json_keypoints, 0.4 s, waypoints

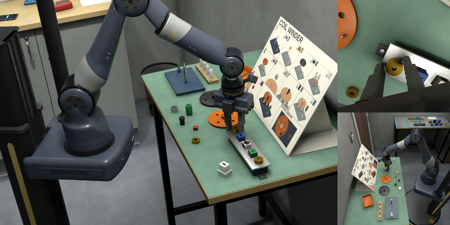R 523 51 49, 0 0 -100, 93 -37 0, 31. Base. Camera 694 -1389 968, -22 84 -50, 98 19 -10
{"arm": {"points": [523.2, 50.8, 168.9, 499.5, 60.0, 48.9, 546.9, 41.0, 48.9]}, "base": [0.0, 0.0, 0.000]}

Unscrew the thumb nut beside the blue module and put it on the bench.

{"arm": {"points": [523.0, 50.3, 168.8, 517.5, 58.4, 48.8, 530.0, 42.6, 48.8]}, "base": [-0.1, -0.1, 0.000]}
